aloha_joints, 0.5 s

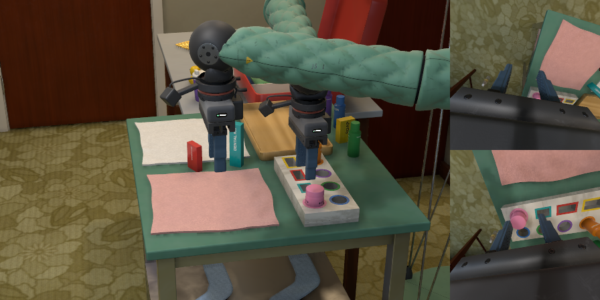R joints 60 -3 -91 80 60 -85 82, 628 318 107, 1 0 -100, 4 -100 0, 52. L joints 45 48 -45 86 61 -95 25, 834 454 213, 0 0 -100, 0 -100 0, 50. Torso joints 902. Camera 1026 1652 805, -15 -89 -43, -98 17 -1
[0.786, 0.841, -0.783, 1.503, 1.061, -1.665, 0.433, 0.45, 1.048, -0.049, -1.594, 1.396, 1.040, -1.482, 1.430, 0.47, 0.902]

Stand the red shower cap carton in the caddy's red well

[0.785, 0.842, -0.783, 1.503, 1.062, -1.664, 0.432, 0.45, 1.088, 0.087, -1.585, 1.397, 1.092, -1.429, 1.135, 0.54, 0.902]
